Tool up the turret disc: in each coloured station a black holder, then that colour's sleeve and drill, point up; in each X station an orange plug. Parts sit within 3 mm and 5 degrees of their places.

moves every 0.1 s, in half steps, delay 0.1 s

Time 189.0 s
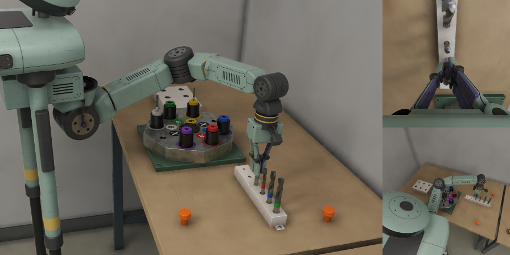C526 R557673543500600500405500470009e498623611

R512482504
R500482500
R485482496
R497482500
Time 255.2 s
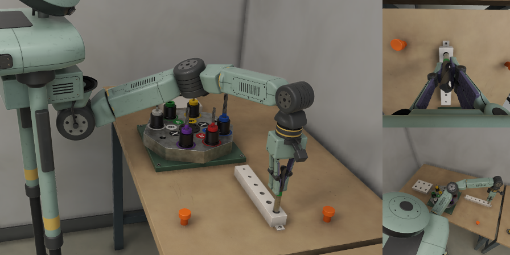C526 R565663514499600500404499471015e506620579

R459446567
R445458589e461462601
R440466598499500502500
R439472600
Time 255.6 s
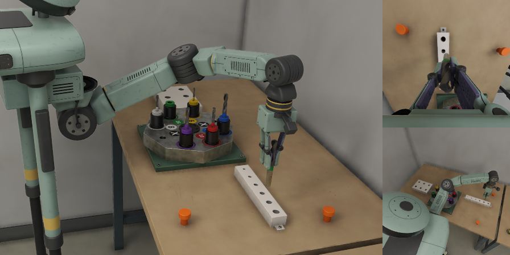C526 R558654526500600500404500471015e501614592

R439474600e453496601
R438474601e455512599
R438474601
R437474603
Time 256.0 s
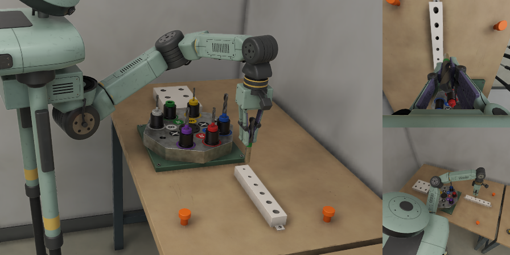C526 R544648548500600499404499471015e488613618

R437472603
R437472603
R438474601
R438478601e415498565
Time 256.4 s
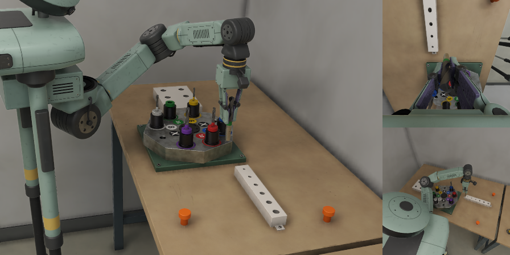C526 R531642569499600499404499470015e473612634

R437480603e410502562
R437484603
R439490600
R438496601e407518549
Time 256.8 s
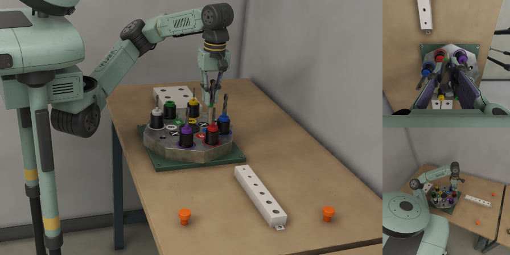C526 R520639587499600499404499470015e459613643

R438500601e393500535
R437502603e385498529
R438502601e385496519
R438504601e392502514
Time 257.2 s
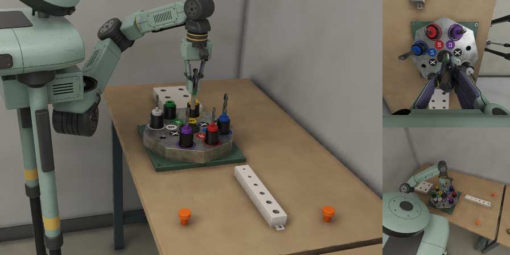C526 R507639608499600499404499470015e438615652

R439506597e397500505
R444506591e407500498
R451506578e427508499
R465508557e453512501
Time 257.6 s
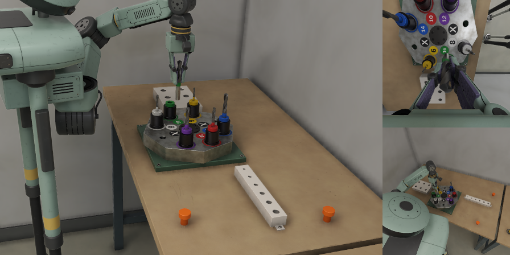C526 R495640627499600499404499471015e417616653

R481512534e468498495
R492522517e473486489
R496528505e481492492
R500520500e491500498
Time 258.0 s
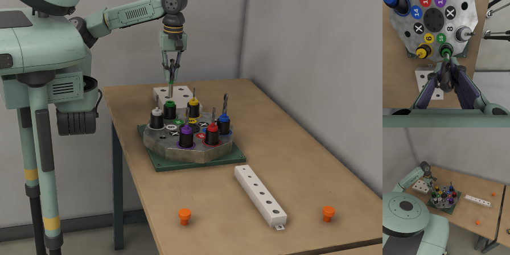C526 R489644636498600500404498470015e407616652

hold
hold
hold
R501500498
R501506498
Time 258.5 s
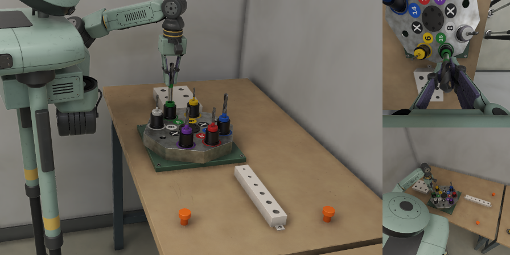C526 R489645636499600500404499470015e407616652

R500510497
R498510499
R500510500
R500512500
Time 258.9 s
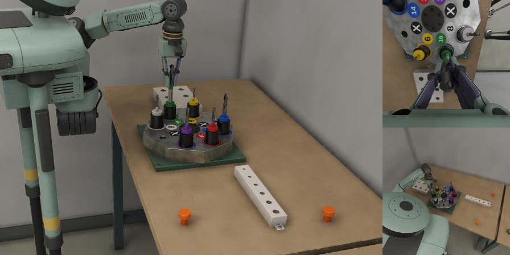C526 R490647636499600500404499471015e407617652

R500512500
R500510500
R500510500
R500512500
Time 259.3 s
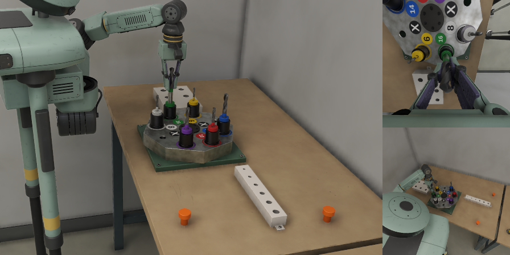C526 R490650636499600500404499471015e406618653

R500512500
R500510500
R500510500
R500510500
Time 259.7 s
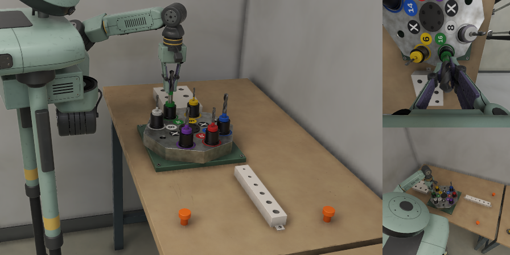C526 R490653636499600500404499471015e406619653

R500512500
R500512500
R500512500
R500510500
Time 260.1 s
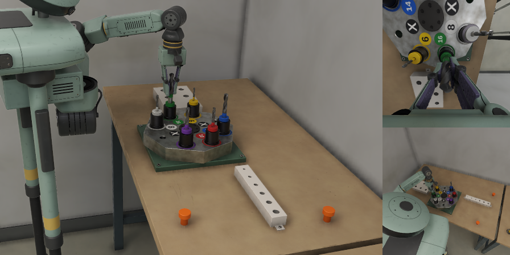C526 R490655636499600500404499470015e406621654

R500510500
R500510500
R500512500
R500512500
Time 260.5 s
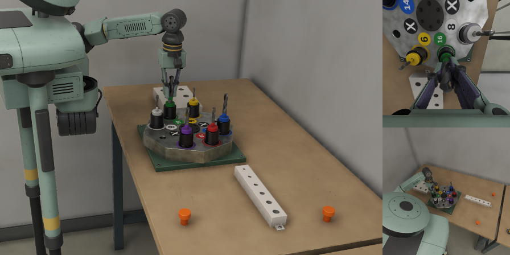C526 R490658636499600500404499471015e406622654

R500508500
hold
R500500500
hold
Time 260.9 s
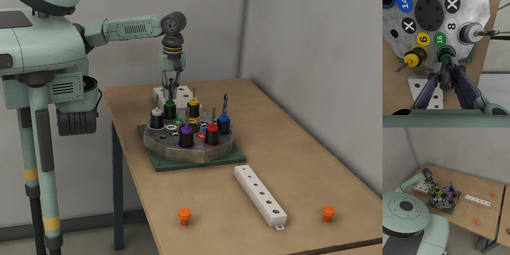C526 R490659636499600500404498470015e405623654

hold
R500500500500500500510
R500500500500500500509
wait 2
R500484500500500500505
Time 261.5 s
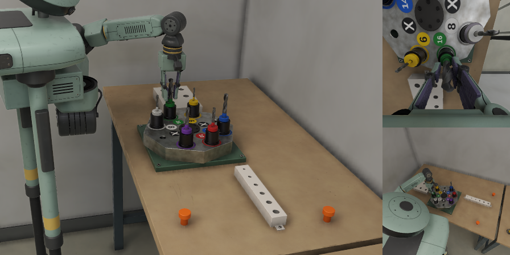C526 R490659636499600500404499470024e405623654

R500454500
R500432500
R500424500
R500430500
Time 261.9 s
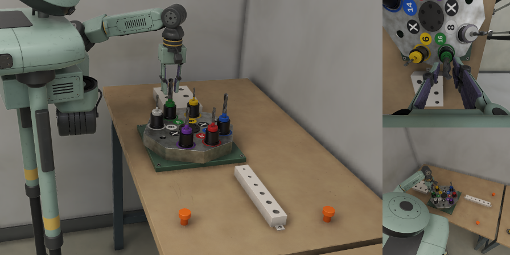C526 R489649636499600500404499470029e407617652

R500436500
R502448484500500500521
R505464455500498500500e519478492
R509478428
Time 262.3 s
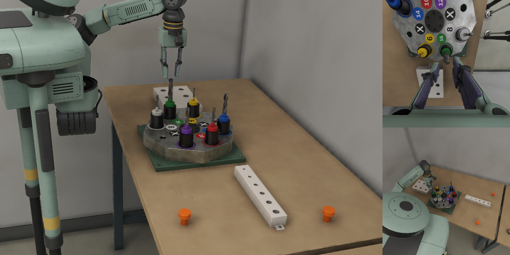C526 R490638635499600499404499470030e409613651

R512488405500496500500e535482495
R514496396e540478491
R514498392500496500500
R514500389498496499500e551476487
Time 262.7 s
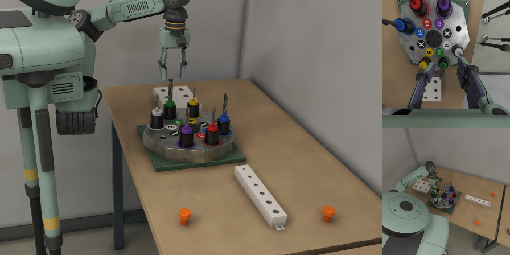C526 R492635617499600500405499468050e415608649

R514502389498494499500e566490494
R513508393e581502498
R514512392497496500500e592506494
R513518390497496500500e596506489
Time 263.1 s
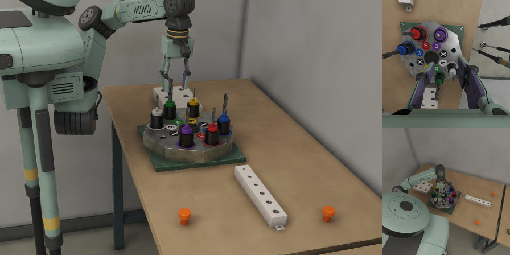C526 R495635592499600500406499465050e433605647

R514524389498496499500e606512482
R514534392498496499500e613520477
R513544393498496499500e616526469
R514548392498496499500e612520458
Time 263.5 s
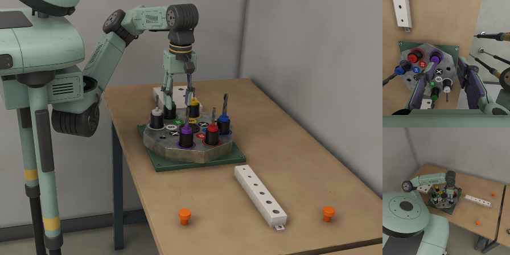C526 R497640572499600500407499463050e450607643

R514550392500496500500e611520447
R514548392498496499500e610526439
R514550392498496499500e600524431
R514550392498496499500e594526424
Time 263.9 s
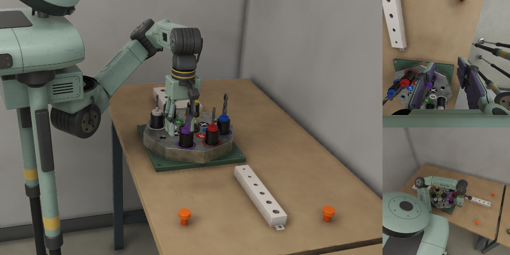C526 R500650550499600501408500460050e473611632

R513548393498496499500e589528417
R514550392498496499500e574516413
R514550392498496499500e569522407
R514554399498496499500e564536410
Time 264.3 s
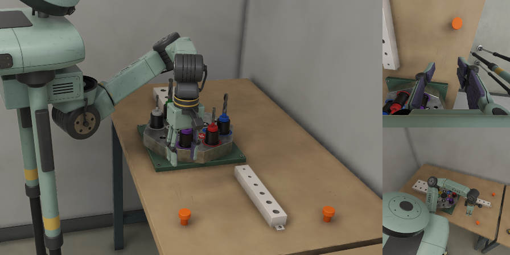C526 R503661524500600501410500457050e495616610

R513564406498496499500e555538418
R513564429
R508558451
R506538477
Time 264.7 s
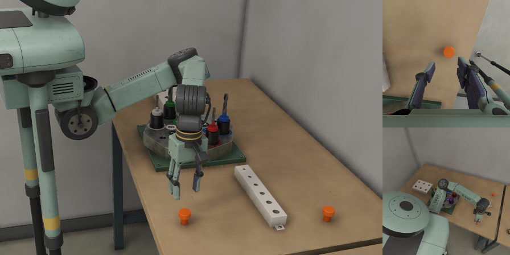C526 R505672508499600501411500455050e503621597

R505518491
hold
hold
hold
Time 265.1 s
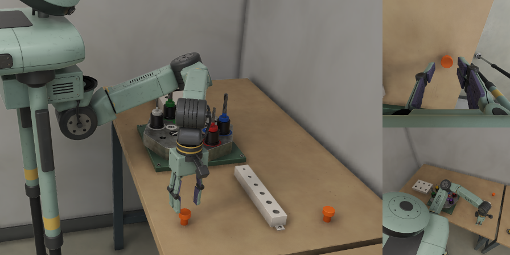C526 R506677505500600500411500455050e504623595

R499522502
R497542500500500500460
R498540499500498500460
R500520500500498500460
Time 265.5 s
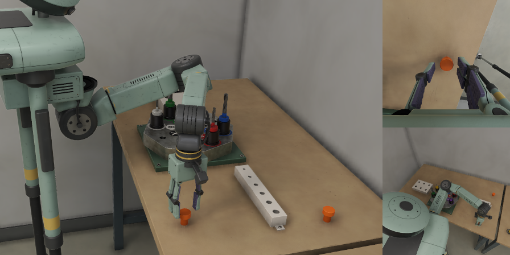C526 R506683505500600500411500455049e505625595

R500506500500500500460
R500502500500500500462
hold
hold
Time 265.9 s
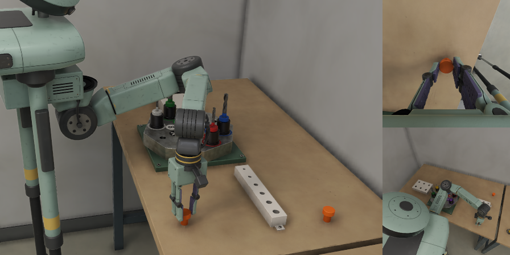C526 R506684505500600500411500454031e505626595

hold
hold
R497480510
R494460523
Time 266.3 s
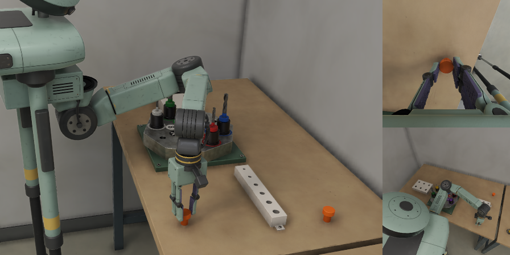C526 R505683505500600500411500454030e505625596

R491450544
R488452564
R483456589
R479460603
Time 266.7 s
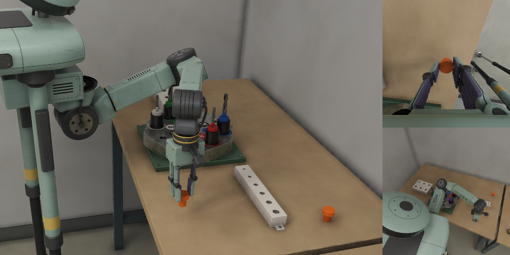C526 R503673517501600499411500454030e499622608

R476462611e445508602
R476464611e441516597
R476466614
R476468611
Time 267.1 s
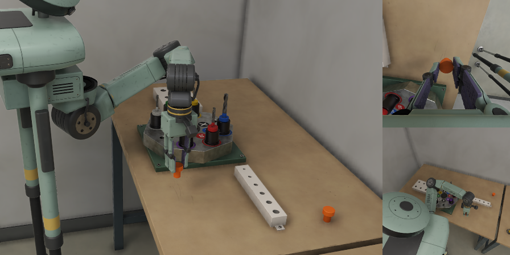C526 R498666540501600499411500454030e486624628

R476470611e404498590
R476474611e393494584
R476478614e380492578
R476484614e369494569
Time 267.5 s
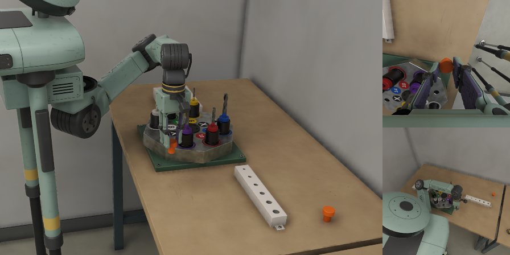C526 R493660560501600499411500454030e471624642

R476494611e366498557
R477502607e367502545
R481514602e369502534
R482526588e387508523
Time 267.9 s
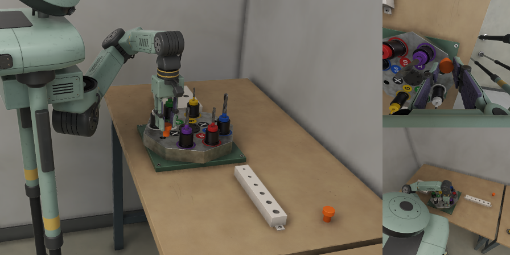C526 R489660583500600500411500454030e444625654

R487536561e425518514
R492538539e448512507
R496526518e472502503
R499508504500500500500e489498501
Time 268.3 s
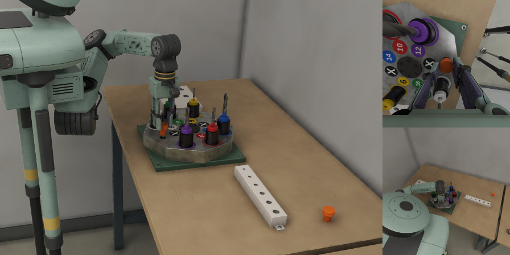C526 R486667595500600500411500454030e425627658

R500500500e500500500
hold
hold
R500504500
R500508500
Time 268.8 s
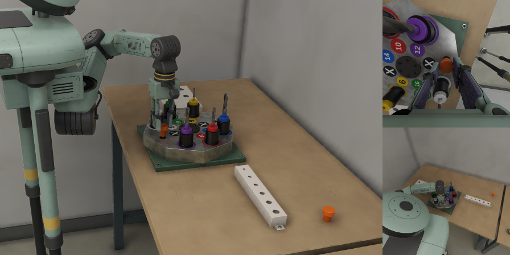C526 R486667595500600500411500454030e424627658

R500512500
R500516500
R500522500
R500530500
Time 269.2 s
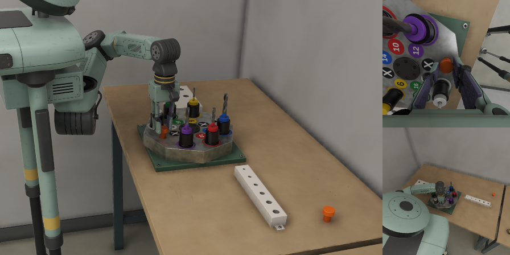C526 R486670595500600500411500454030e424628658

R500536500
R500538500
R500528500
hold
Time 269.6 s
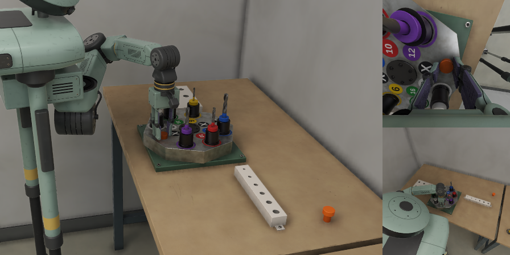C526 R486675595500600500411500454030e424631659

hold
R500508500
R500504500500500500510
R500502500
hold
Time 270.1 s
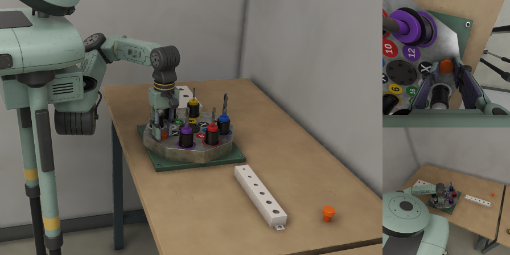C526 R486675595500600500411500454034e424631659

hold
R500496500
R500482500
R500462500
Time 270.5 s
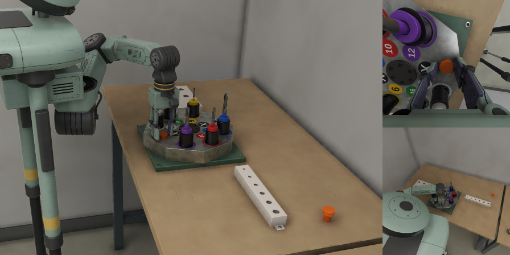C526 R486675595500600500411500454040e424631659

R500438500
R500420500
R500414500
R500414500
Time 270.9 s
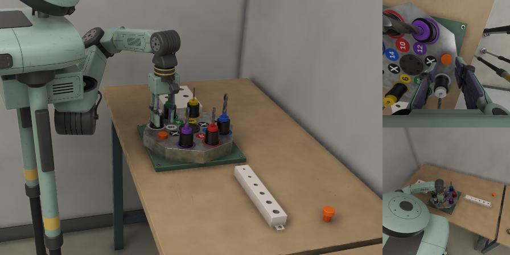C526 R486661595501600500411500454040e424626657

R500412500
R500416500
R502430501
R502448501
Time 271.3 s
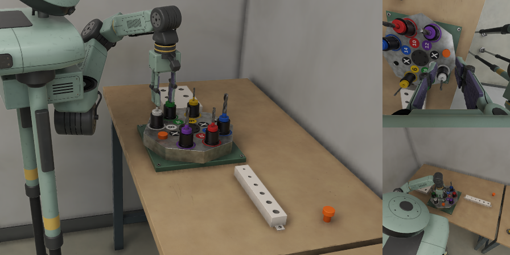C526 R486643595501600500411500454040e426618654

R500472500
hold
hold
hold
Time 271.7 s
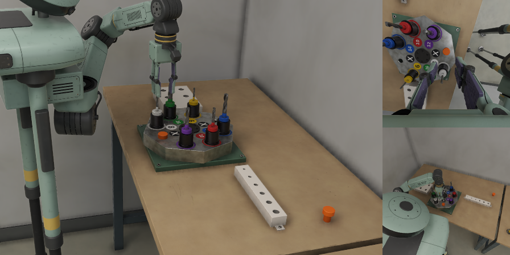C526 R486638595500600500411500454040e426614652

B500499501
B499494504
B498488508
B497481512
B497476516
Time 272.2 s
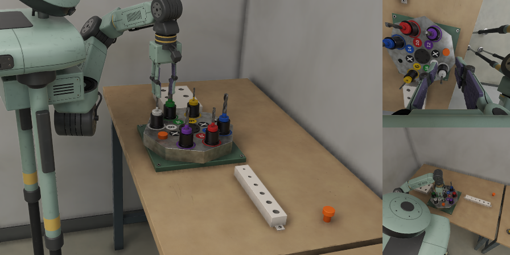C526 R486638593500600500412500452040e426614649

B496470519
R501500498 B495466522
B495462525
B495458528
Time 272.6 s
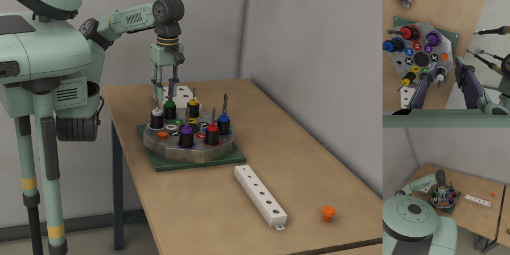C526 R488638587500600500415500447040e424614640

B495457528
B494457528
B494457529
B494458528
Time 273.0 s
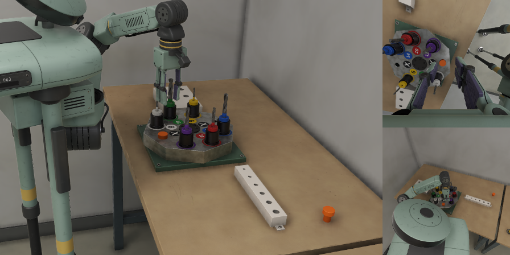C526 R491638581500600500419500441040e423614630

B495459526
B495463524
B496467521
B496472519
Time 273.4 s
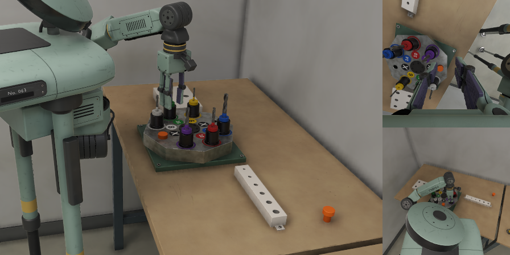C526 R494638573500600500424500435040e423614615

B497478515
B498483511
B499490506
hold
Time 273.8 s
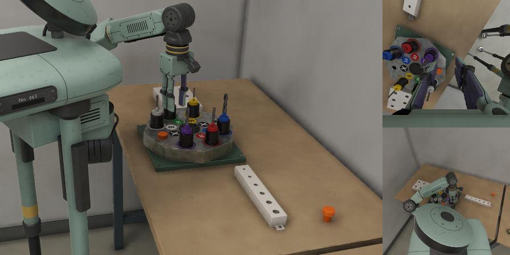C526 R496638570500600500426500432040e423614611

hold
R503502500500500500510
R526510487
R552520473500498500500
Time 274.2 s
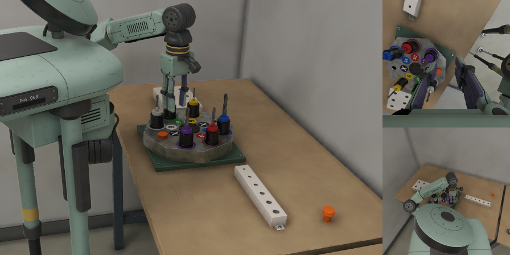C526 R497639570500600500427500432046e425613610

R576528458500496500500
R588532453500494500500
R597534449e611492498
R598534450500496497500e618510499
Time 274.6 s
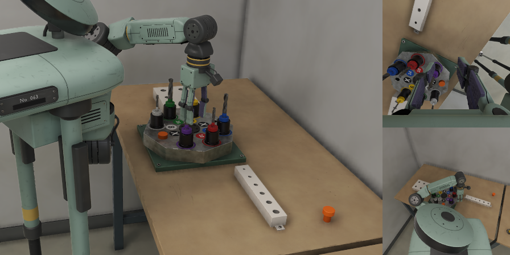C526 R512644562499600500429500430050e437609609

R595534450500496497500e624526498
R597536449501494498500e617520488
R597536449e608512476
R598538447500496497500e611526473
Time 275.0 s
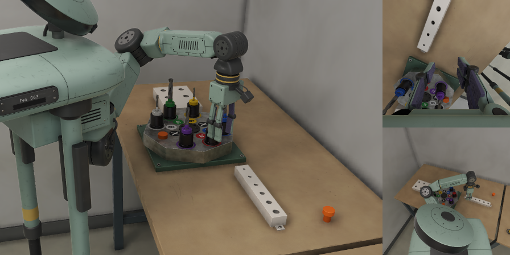C526 R532651551499600500431500428050e462612608

R595536450500496497500e603532469
R599538449498494499500e599524459
R595536450e587514451
R595536448500496497500
